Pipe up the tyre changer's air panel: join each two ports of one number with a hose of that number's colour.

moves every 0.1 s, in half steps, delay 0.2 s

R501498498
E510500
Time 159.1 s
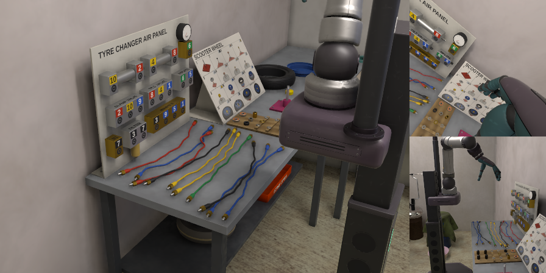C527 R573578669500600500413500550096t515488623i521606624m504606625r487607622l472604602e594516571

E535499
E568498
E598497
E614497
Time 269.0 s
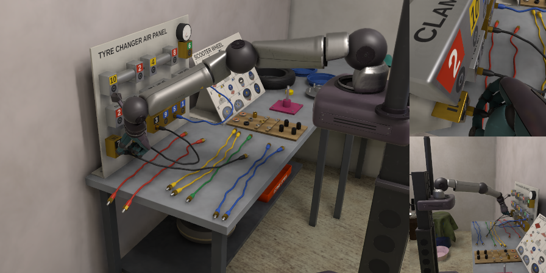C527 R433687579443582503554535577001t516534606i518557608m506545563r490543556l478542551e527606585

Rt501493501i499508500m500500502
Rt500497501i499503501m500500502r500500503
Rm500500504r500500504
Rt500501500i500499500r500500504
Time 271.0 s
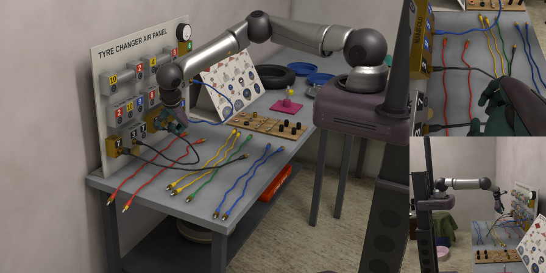C527 R468672592447585508578544545011t518528607i517566608m506543574r490540567l479539559e543592617

R608508551491548492500
R601516543493548492500
R593522536497548490500
R586526529498548489500
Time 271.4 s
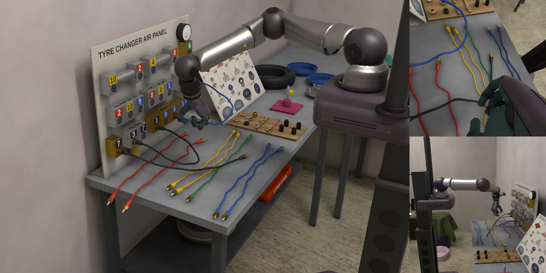C527 R488672602454588516588543518011t518528607i517566608m506543574r490540567l479539559e556592631

R579528524499546487500
R571530519501546486500
R565532516502544483500
R562534511502544480500e509534504
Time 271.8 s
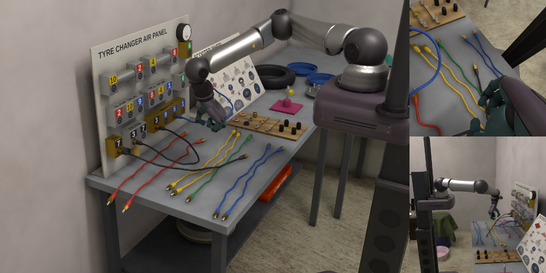C527 R503677607466590526592537492011t518528607i517566608m506543574r490540567l479539559e564594636

R558536508504544479500e505536501
R554538506503542477500e504538500
R551538505502542476500e501536497
R549538504501540474500e500538496
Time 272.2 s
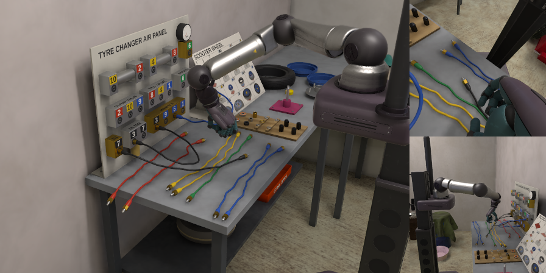C527 R514683610485593535591527468011t518528607i517566608m506543574r490540567l479539559e567599638

R549542504500540472500
R547544505500540472500
R546550508500538472500
R544552512501536474500e492522491
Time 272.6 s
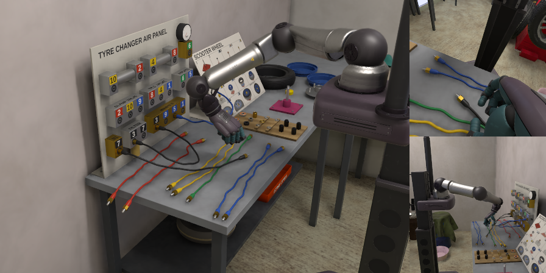C527 R523690611509593536583513446011t518528607i517566608m506543574r490540567l479539559e568606638

R538552513503528477500
R527544514504522484500
R517528509501514490500
hold
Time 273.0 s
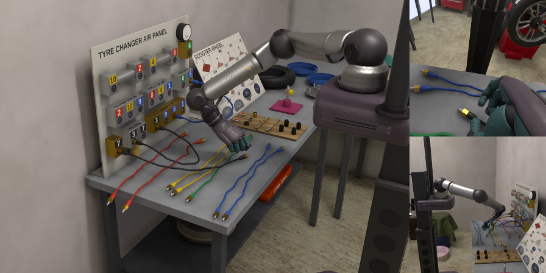C527 R530698612528590533573503431011t518528607i517566608m506543574r490540567l479539559e567611636

hold
R503500501
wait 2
R502498499
hold
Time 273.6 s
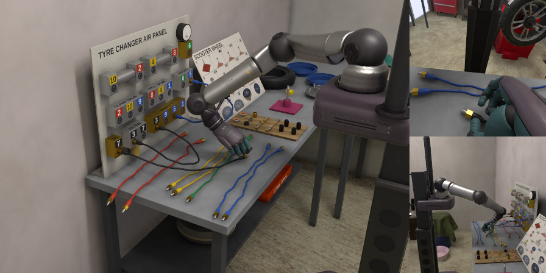C527 R533702614534589532568500427011t518528607i517566608m506543574r490540567l479539559e567614635

R500500500
R500500500
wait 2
R502512496500504500500
R501526495502510499500
R508536493502512499500
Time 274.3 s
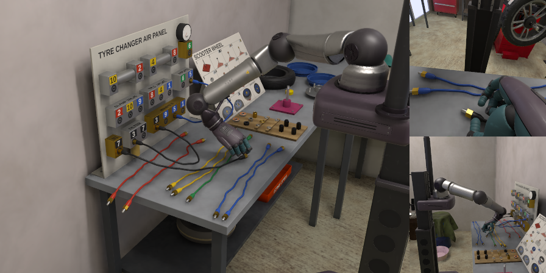C527 R532702614534589532568500427011t518528607i517566608m506543574r490540567l479539559e567614635

R513534495502512499500
R518522494
R515512494
R509508495
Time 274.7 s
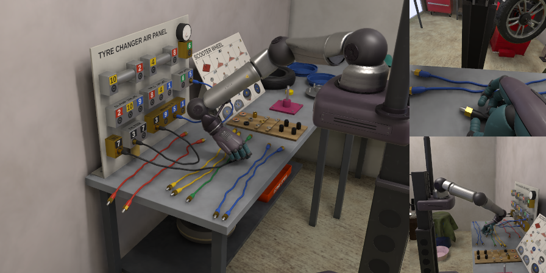C527 R533707613536588531564500423011t518528607i517566608m506543574r490540567l479539559e567617634

R505510497
hold
hold
hold
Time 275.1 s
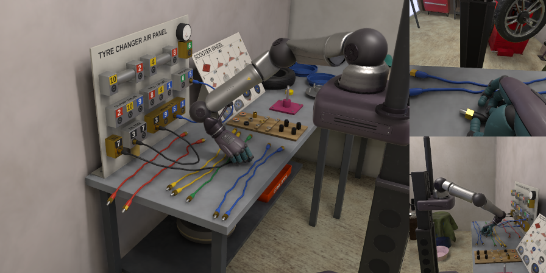C527 R535709612537588530563500422011t518528607i517566608m506543574r490540567l479539559e568618634

hold
R500500500t500505500i501495500
R500502500
Ri501495500
Ri500495500
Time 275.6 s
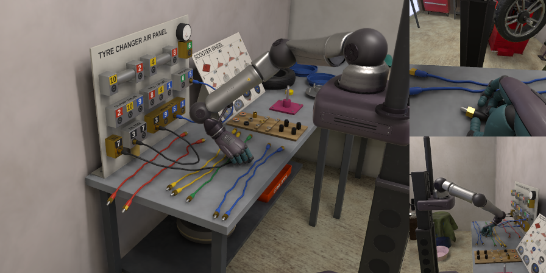C527 R535710612537588530563500422008t518530607i518563608m506543574r490540567l479539559e567619634

Rt500501500i500495500
Rt500497500i500499500
Rt500505497i501494497m500500499r500500498l500501499
Rt501511494i502489493m500500497r500500497l500500498
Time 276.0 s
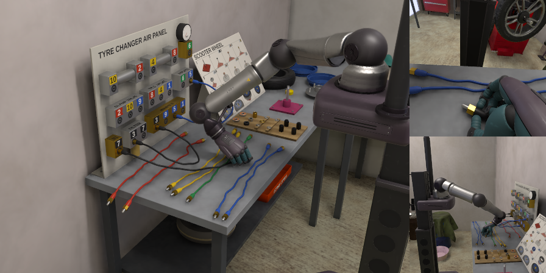C527 R535710612537588530563500422003t518533607i518559608m506543574r490540567l479539559e567619634

Rt502516492i503485491l501500497
Rm500500497r500500497l501500497
Rt502515492m500500497r500500497
Rm500500497l500500498
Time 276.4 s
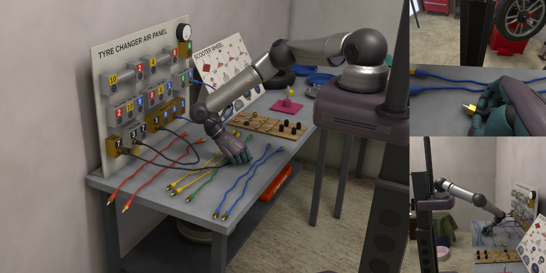C527 R535710612537588530563500422001t518534606i519557607m506544572r490540564l479539557e567619634

R502496499m500500497r500500497l500500498
R501480497502498503500m500500497l500500498
R497462495505494509500
R489444488508484514500i503485491m500500497r499501497l500501498
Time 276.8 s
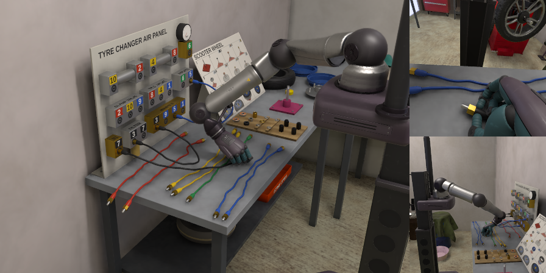C527 R535710612537588530563500422000t518535606i519557608m506544568r491540560l479539554e567619634

R481436479508476518500
R472438472507468519500
R469446470505462520500m500501498r500501499l500501499
R467458471504458519500e477464492
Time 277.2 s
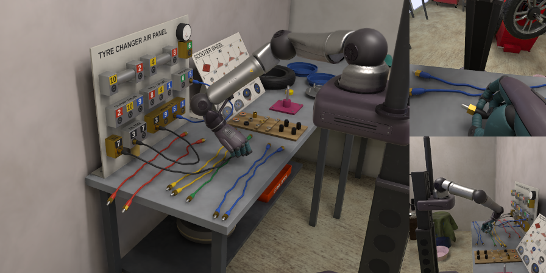C527 R532701610526589537570509429000t518535606i518557608m506544565r490541557l479540552e568612636

R467464471501458518500e479470491
R464470470500458516500r500501499l500501499e474474487
R461472472499456514500e473474486
R457476474499456514500e472476484
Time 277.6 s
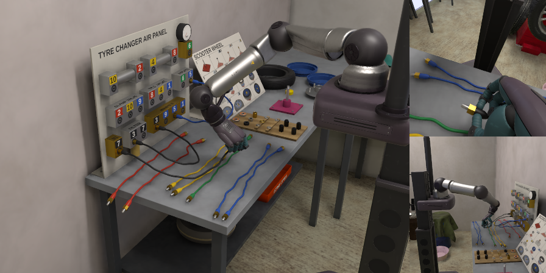C527 R525694605506590542584519448001t518535606i518557608m506545563r490542557l478541551e564604636

R455478478500454512500e470482480
R454482480499454510500e469484479
R451484482498454508500
R447486484497454506500
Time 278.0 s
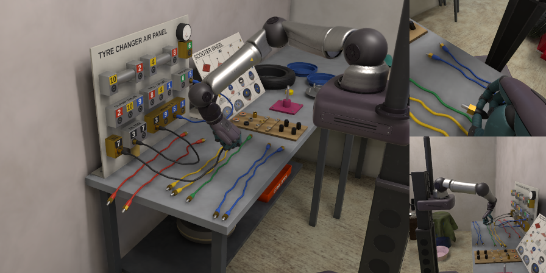C527 R517690601487590541593526472001t518535606i518557608m506545563r490542556l478542550e560600633

R444486486499454505500
R443488489500454504500
R440488493502454503500
R438488497501454502500
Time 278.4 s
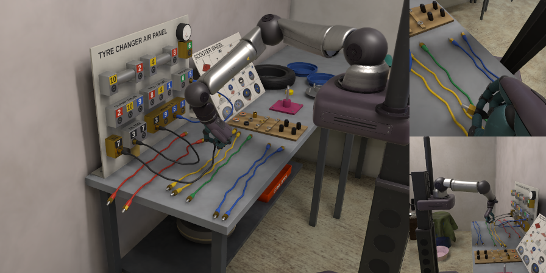C527 R506687598473590534596529499001t518535606i518557608m506545563r490542556l478542550e554597629

R436488500503454501500
R431490505504454500500
R428490507505454501500
R424490509505454501500
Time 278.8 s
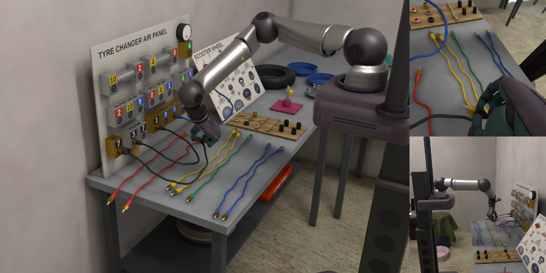C527 R495686597464589526592529525001t518535606i518557608m506545563r490542556l478542550e549594624

R423490510504454502500
R421492511503454501500e480500477
R417492513503454501500e485506481
R415496517504454500500e483506478
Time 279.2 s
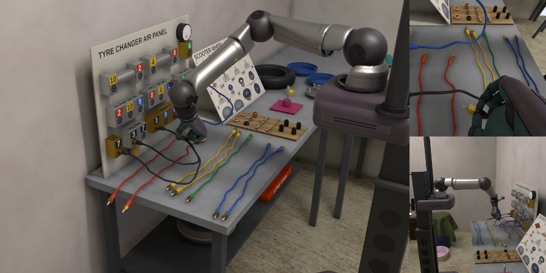C527 R481684598458589518581529551001t518535606i518557608m506545563r490542556l478542550e544592619

R415502521507454500500
R419510524511456498500
R425516527514460496500
R440518523514468496500
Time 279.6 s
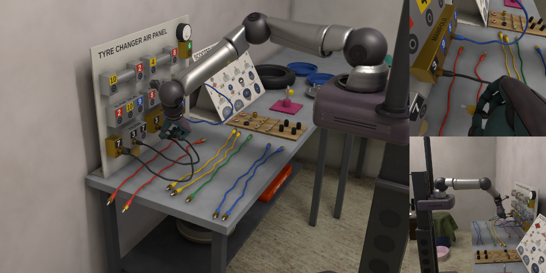C527 R465684601455589508564526572001t518535606i518557608m506545563r490542556l478542550e541593615

R456516521512476497500
R476510511508486498500
R491504508
R499500503
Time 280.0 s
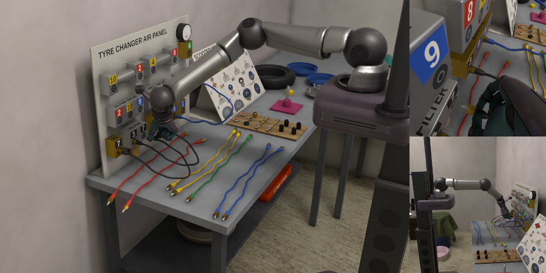C527 R455688605456589507550519584001t518535606i518557608m506545563r490542556l478542550e537595609

R503498501501500502500
hold
hold
R502498503500498500500
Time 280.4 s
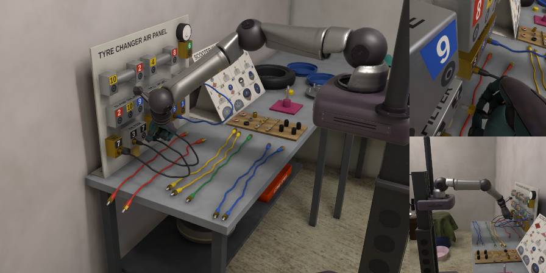C527 R454688605456589507549518585001t518535606i518557608m506545563r490542556l478542550e536596608

R502500508
R499500510500498500500
R498500508
R494498506
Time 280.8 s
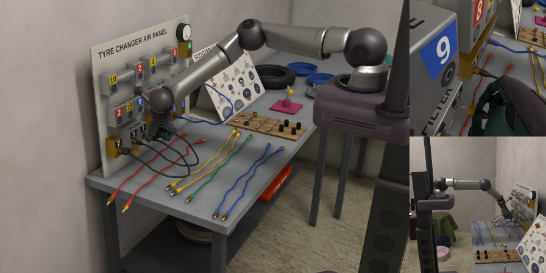C527 R454688606455589507548517586001t518535606i518557608m506545563r490542556l478542550e536596609

R494498506
R494496506
R494496506t501513493r500501500
R494496506
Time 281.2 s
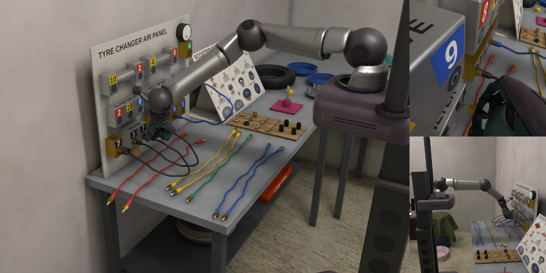C527 R453688607455589507548517586001t518535606i518557608m506545563r490542556l478542550e536597608

R492494507
R491494508
R486494508
R484494509
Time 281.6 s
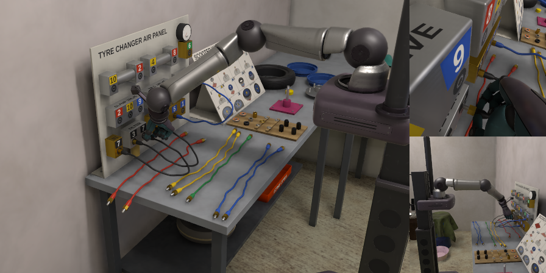C527 R452688607456589507548517586001t517535606i518557608m506545563r490543556l478542550e536597608

R483494510
R479492512
R477492513
hold
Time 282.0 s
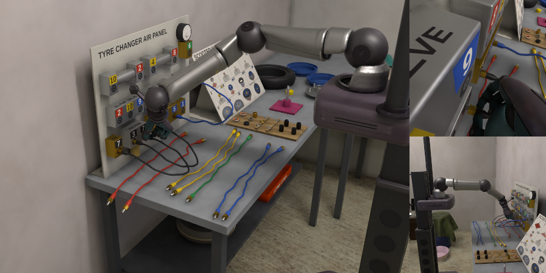C527 R451688608456590507548517586001t516535606i518557608m506545563r490543556l478542550e535598607

R483494507
R491496505
R498496504
R503496501
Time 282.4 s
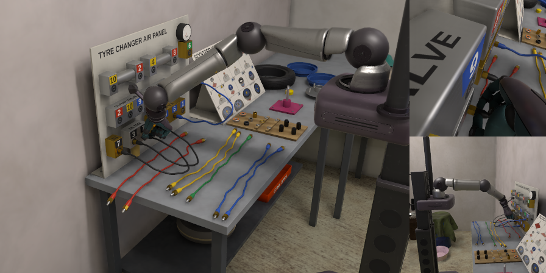C527 R450688608456590507549517586001t517535605i518558608m506545563r490543556l478542550e535598606

R506496499
R506496499
hold
hold
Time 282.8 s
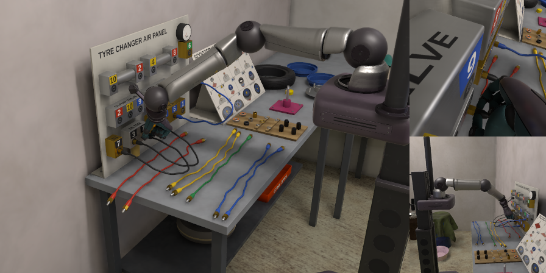C527 R450688608455589507548517586001t517535606i518557608m506545563r490543556l478542550e535597607

Rt502510494i503489493
Rt501504498i501496498
Rt499499500i498501500
Rt497497500i495502499
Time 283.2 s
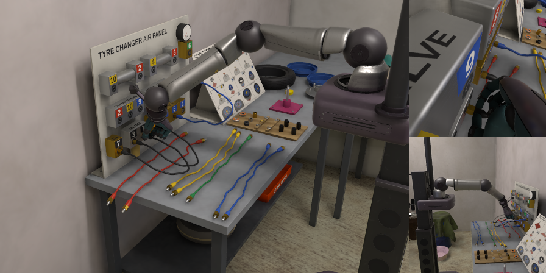C527 R451688608456590507548517586002t519535606i523558608m506545563r490543556l478542550e535597607

Rt498495500i498504499
Rt499492502i498507499m500499505r500498503l500498504
Rt500496500i499507499m500498507r500497504l500499503
Rt501499500i500504500m500499509r500498506l501498506
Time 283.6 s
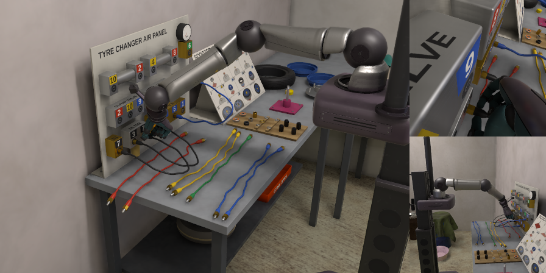C527 R450688608455589507548517586007t517531606i518561608m506545563r490543556l478542551e535597607

R503500501i500501500m500500506l501499503
Ri500499501m500501504l500500502
Ri500499500r500500502l500500502
Rr500500502
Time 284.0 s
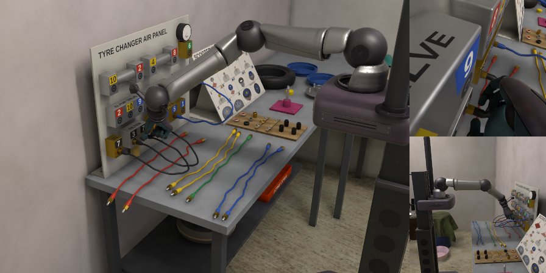C527 R450688608455589507548517586012t517528606i518567608m506543572r490540562l479539556e535597607

R504496500m500500501r500500502
R516490495500496500500r500500502l500500502
R527484487500494500500
R547476473501486502500
R562472455501476502500
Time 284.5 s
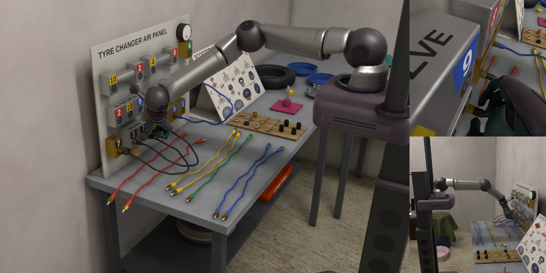C527 R451688608455589507548517586011t518528606i518566608m506544574r490540565l478539558e536596608

R573472442503466501500e529452539
R574480432504460502500e528456532
R569488428505456501500e523464524
R562492427505456504500e515472514
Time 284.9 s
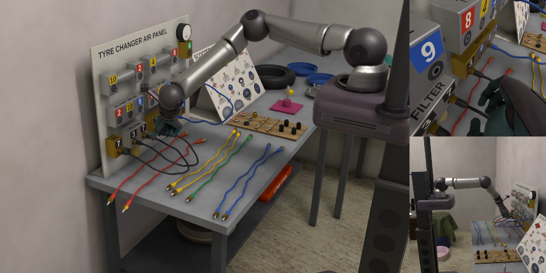C527 R460683601454589502536517592011t518528606i518566608m506544574r490540566l478540559e540589614

R560496428505456504500e514474513
R561500430505456504500e508482507
R562500432502454503500
R562502432502454503500
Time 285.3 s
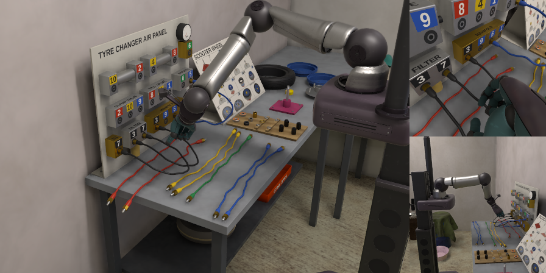C527 R471682588453588492511514598011t518528606i518566608m506544574r490540566l478540559e543583617

R563504433502456503500
R563506433503456505500
R565508437502456503500e503500501
R564510440502454503500e504502502
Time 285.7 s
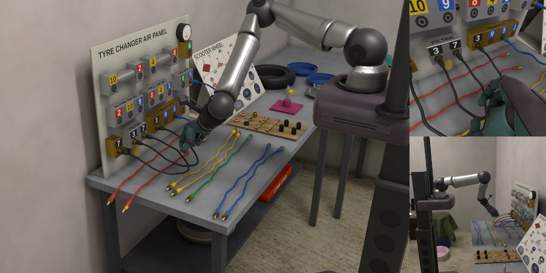C527 R481682576455587481483512598011t518528606i518566608m506544574r490540566l478540559e544580618

R565512444502454503500e504504507
R563512445504454502500e500508500
R562516448504456502500
R559518447504456502500
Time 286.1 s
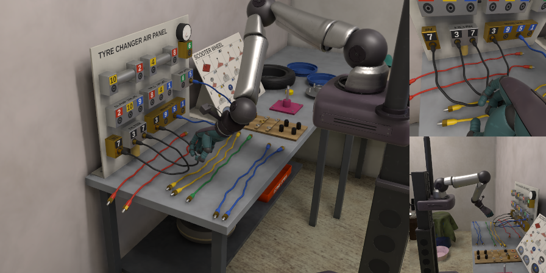C527 R492684564459587471457510590011t518528606i518566608m506544574r490540566l478540559e545580618

R558520448504456502500
R557522446505454504500
R553524444503454505500
R549524441500454504500
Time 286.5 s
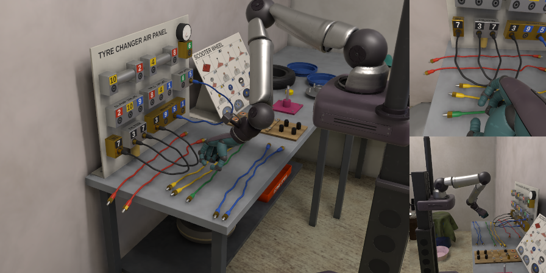C527 R503687555467587464435507576011t518528606i518566608m506544574r490540566l478540559e544582618

R546526436499456505500
R542528437500456504500
R537536437500456504500
R529540439502458503500e481538479
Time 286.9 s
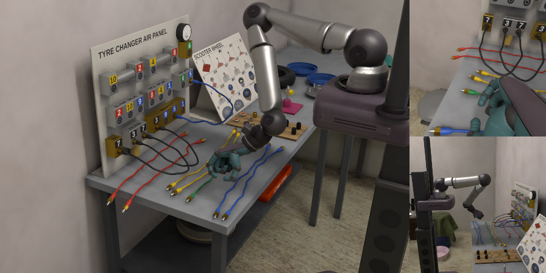C527 R512691544476587457417504555011t518528606i518566608m506544574r490540566l478540559e541586615

R521544449504466502500
R514540460504474502500
R508528477504484502500
hold
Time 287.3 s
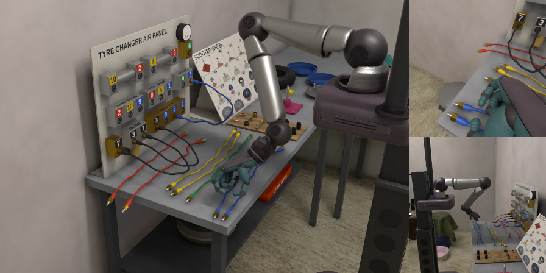C527 R517697534484587453406502535011t518528606i518566608m506544574r490540566l478540559e538592611

R502502499
hold
hold
R489502504502502496500
R475508512508502493500
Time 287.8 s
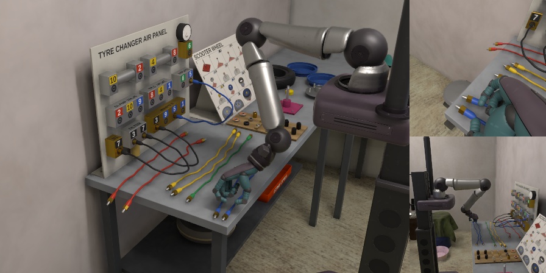C527 R518702530488588453403500526011t518528606i518566608m506544574r490540566l478540559e536595608

R460518519514502488500
R455526522515502487500
R462532518512502489500
R475532512508502493500
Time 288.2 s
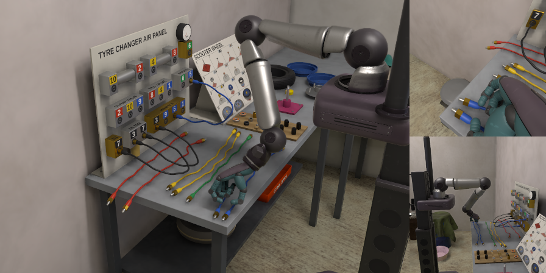C527 R514704532490590457404503527011t518528606i518566608m506544574r490540566l478540559e535592606

R478524510
R475512510
R468502512502500499500
R469496511
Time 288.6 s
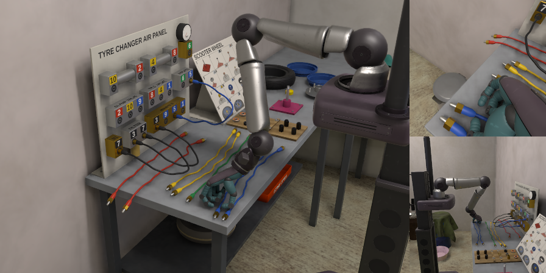C527 R509709535495592462404507528011t518528606i518566608m506544574r490540566l478540559e532591602

R487488505498500501500
R508480498498500504500
R533474490494500506500
R548472484493500508500
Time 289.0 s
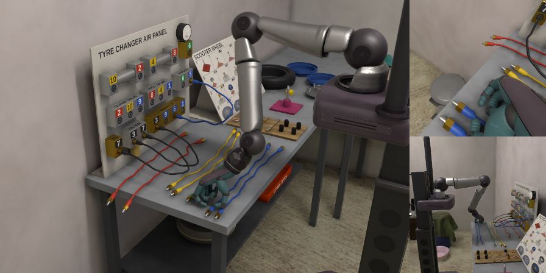C527 R503709536496593462404507528012t518528606i518566608m506544574r490540566l478540559e532589601

R560474479490502510500
R561476478490502510500e515534530
R556480481490500510500e514538524
R545484486492500509500e513532523
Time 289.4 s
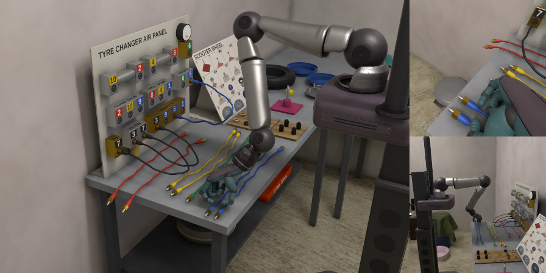C527 R510705534492591459404504528012t518528606i518566608m506544574r490540566l478540559e534590604

R529490490
hold
hold
hold
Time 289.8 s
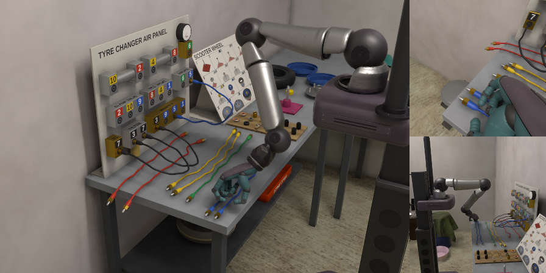C527 R518702531487588455404500528012t518528606i518566608m506544574r490540566l478540559e536596608

R500500500501504502500
R499500498501510502500
R496502498504518502500
R496502498505524501500
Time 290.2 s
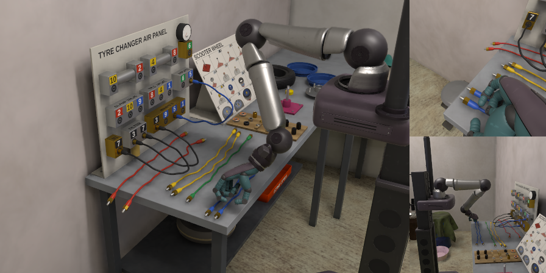C527 R518702531486588455404499529012t518528606i518566608m506544574r490540566l478540559e536596608

R494504497506530503500
R493506495507536505500
R490506494509540504500
R490508494511542503500
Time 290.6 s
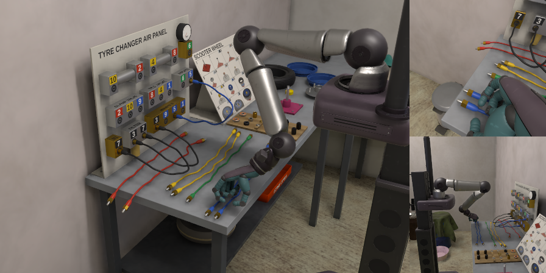C527 R517703530480589459409498541012t518528606i518566608m506544574r490540566l478540559e534601605

R490508494511542503500
R492510493511542503500
R493510495511540503500
R493512495510538501500e500556461
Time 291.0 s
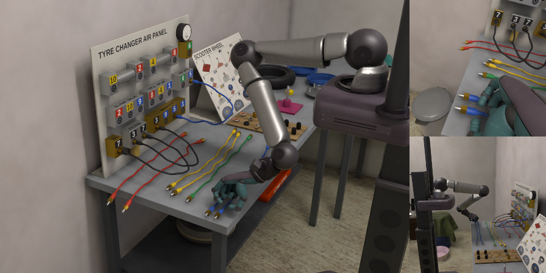C527 R514704530468590472423492564012t518528606i518566608m506544574r490540566l478540559e532610598

R493514495509534499500
R495516496507530500500
R496518498505522501500
R501518497503516501500
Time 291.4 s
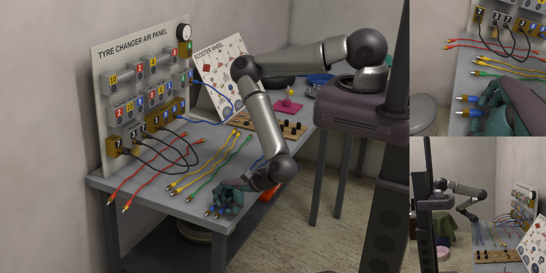C527 R512707529463592485440488579012t518528606i518566608m506544574r490540566l478540559e531619591

R510512494
R521506488
R530500485
R530498485
